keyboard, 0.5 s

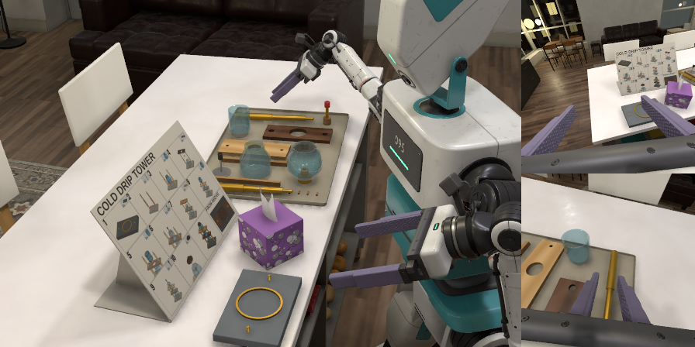R 9 954 2071, -71 70 9, 14 1 99, 36. L 117 706 911, -83 42 36, 39 0 92, 128. Base. Camera 1055, -2 52 86, 100 4 0

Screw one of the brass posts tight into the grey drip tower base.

R> a5 f19 w9 e1
